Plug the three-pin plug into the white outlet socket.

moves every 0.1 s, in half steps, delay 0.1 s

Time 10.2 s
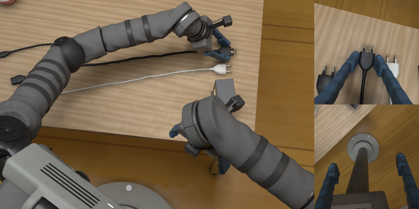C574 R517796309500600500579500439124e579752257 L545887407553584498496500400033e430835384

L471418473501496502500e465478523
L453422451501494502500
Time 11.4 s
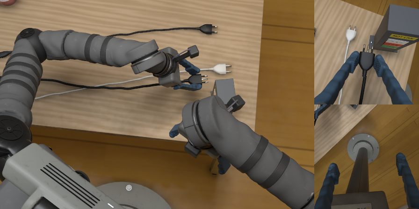C574 R517796309500600500579500439124e579752257 L520863373554584506508501400033e407832390

L517492435e540466516
L512496463e528476511
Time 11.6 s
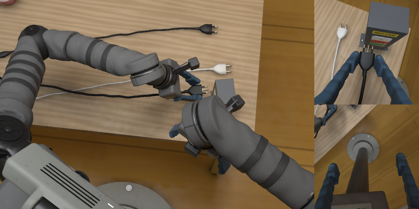C574 R517796309500600500579500439124e579752257 L520862365553584506509501400033e411829391

hold
hold
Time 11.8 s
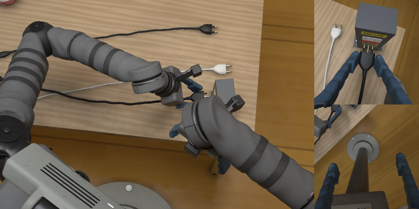C574 R517796309500600500579500439124e579752257 L522861361553584506510501400033e414826392

hold
hold
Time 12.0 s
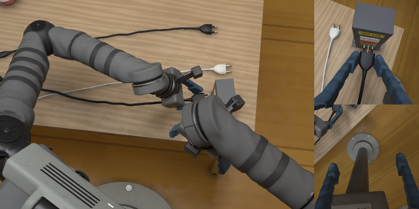C574 R517796309500600500579500439124e579752257 L522862360553584505509500400033e414826392

L504498501
L508496500
L513494501
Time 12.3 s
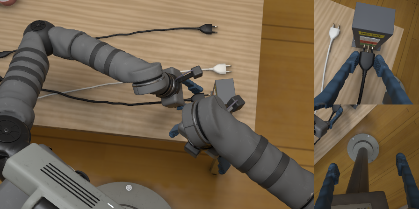C574 R517796309500600500579500439124e579752257 L522862360553584505509500400033e414826392

L513496501
L513498502
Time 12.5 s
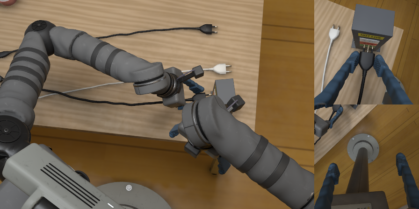C574 R517796309500600500579500439124e579752257 L523861360553584505509500400033e415826392

L511500503
L513500502
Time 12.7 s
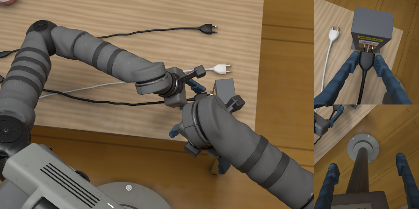C574 R517796309500600500579500439124e579752257 L524861360553584505509500400033e416826392

L511500501
L508500500
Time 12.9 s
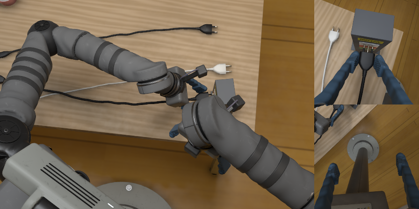C574 R517796309500600500579500439124e579752257 L525861360553584505509500400033e417826392

hold
hold
